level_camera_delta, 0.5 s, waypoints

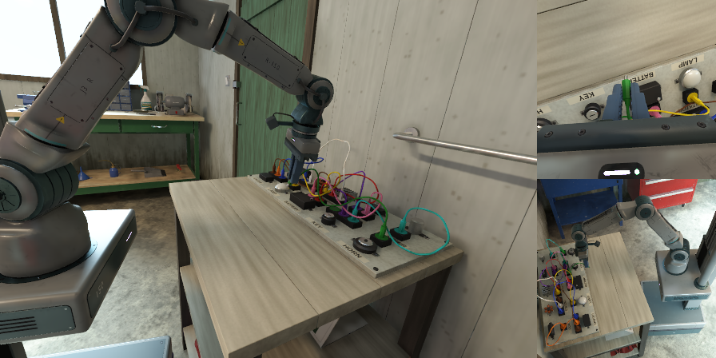R 82 195 624, -10 98 18, -29 -20 94, 11. Base. Camera 318, 2 31 95, 100 -7 0

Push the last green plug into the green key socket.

R592486504515474444489 B500500500
